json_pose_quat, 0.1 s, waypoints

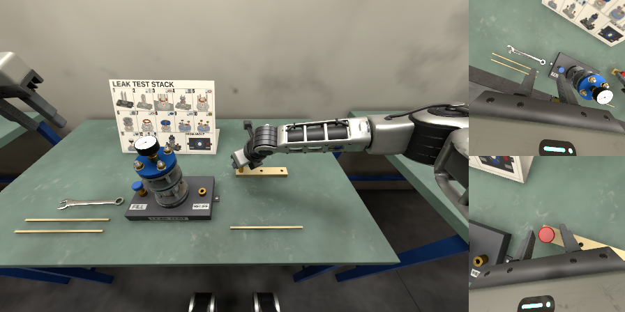R 505 -28 869, 43 25 -87, 50 -87 0, 49. L 395 391 1117, 21 4 -98, 20 -98 0, 42. Base. Head 0 46. Camera 121 0 1299, 70 0 -72, 0 -100 0
{"right": {"position": [0.505, -0.028, 0.869], "rotation": [0.066, -0.933, -0.251, -0.249], "gripper": 0.049}, "left": {"position": [0.395, 0.391, 1.117], "rotation": [0.010, -0.989, -0.098, -0.106], "gripper": 0.042}, "base": [0.000, 0.000, 0.000], "head": [-0.001, 0.800]}

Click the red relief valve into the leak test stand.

{"right": {"position": [0.505, -0.027, 0.870], "rotation": [0.063, -0.934, -0.249, -0.247], "gripper": 0.000}, "left": {"rotation": [0.012, -0.990, -0.093, -0.106]}, "head": [0.013, 0.802]}
